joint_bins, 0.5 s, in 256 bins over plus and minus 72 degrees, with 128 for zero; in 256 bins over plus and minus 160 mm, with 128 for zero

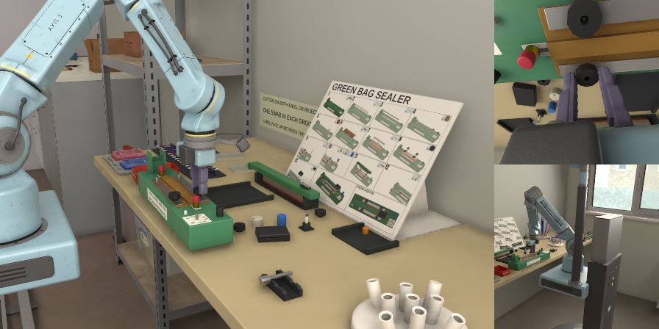R joints -32 39 -54 128 41 46 101, 444 -64 82, 0 0 -100, -10 100 0, 23. Torso joints 457. Base. Camera 79 -977 417, 44 85 -28, 89 -46 0

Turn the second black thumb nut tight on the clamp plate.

114 144 104 131 140 150 199 0 128 128 128 128
